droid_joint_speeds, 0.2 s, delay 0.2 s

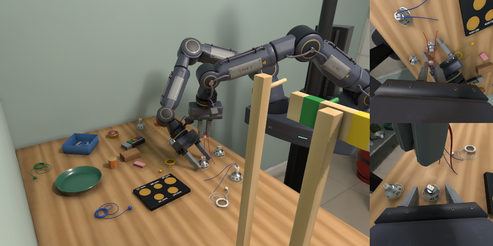R joints 36 63 25 78 5 59 -121, 503 -184 19, -11 77 -63, 99 14 0, 70. L joints -40 71 -5 50 -2 72 87, 502 -185 137, -11 -12 -99, 74 -67 0, 16. Torso joints 533. Base. Camera 1238 375 606, -68 -60 -42, -66 75 0

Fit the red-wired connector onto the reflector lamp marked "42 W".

[0.00, 0.00, 0.00, 0.00, 0.00, 0.00, 0.00, 0.73, 0.05, 0.20, -0.01, 0.07, 0.00, -0.28, -0.04, 1.00, 0.000, 0.000, 0.000, 0.00]
